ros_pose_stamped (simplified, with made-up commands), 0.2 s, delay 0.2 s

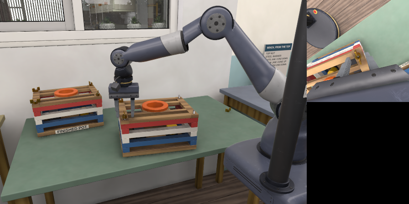R 384 480 188, 1 -1 -100, 27 96 0, 46. Base. Camera -453 674 549, 88 -33 -34, -35 -94 0
pose: {position: {x: 0.3843, y: 0.4801, z: 0.1879}, orientation: {x: 0.137, y: 0.991, z: -0.002, w: 0.006}}
gripper: {position: 0.0460}
base: {forward: 0.0000, left: 0.0000, turn_left: 0.000}

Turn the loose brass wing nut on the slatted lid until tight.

pose: {position: {x: 0.3924, y: 0.4397, z: 0.1881}, orientation: {x: 0.043, y: 0.999, z: -0.001, w: 0.000}}
base: {forward: 0.0002, left: 0.0002, turn_left: 0.000}
